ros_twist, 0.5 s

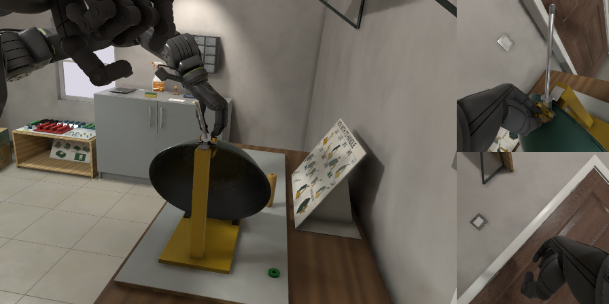R 602 -278 510, 64 0 -77, 77 0 64, 11, tips 14 23 91, 14 56 92, 5 36 62, -8 34 55, -17 33 50. L 564 215 314, 1 0 -100, -95 32 -1, 2, tips 12 -32 104, 17 -49 105, 3 -44 105, -11 -42 102, -23 -44 91. Base. Camera 701 -531 538, -11 94 -33, 99 15 8

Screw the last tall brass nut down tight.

right_twist: {linear: {x: 0.000, y: 0.000, z: 0.000}, angular: {x: 0.00, y: 0.00, z: 0.00}}
right_gripper: {position: 0.011}
right_thumb: {thumb_x: 0.000, thumb_y: 0.000, thumb_z: 0.000}
right_index: {index_x: 0.000, index_y: 0.000, index_z: 0.000}
right_middle: {middle_x: 0.000, middle_y: 0.000, middle_z: 0.000}
right_ring: {ring_x: 0.000, ring_y: 0.000, ring_z: 0.000}
right_little: {little_x: 0.000, little_y: 0.000, little_z: 0.000}
left_twist: {linear: {x: 0.000, y: 0.002, z: 0.015}, angular: {x: 0.00, y: 0.01, z: 0.02}}
left_gripper: {position: 0.007}
left_thumb: {thumb_x: -0.003, thumb_y: 0.017, thumb_z: 0.005}
left_index: {index_x: -0.001, index_y: -0.016, index_z: 0.003}
left_middle: {middle_x: 0.000, middle_y: -0.005, middle_z: 0.000}
left_ring: {ring_x: 0.000, ring_y: -0.004, ring_z: 0.000}
left_little: {little_x: 0.000, little_y: -0.005, little_z: 0.000}
cmd_vel: {linear: {x: 0.000, y: 0.000}, angular: {z: 0.000}}
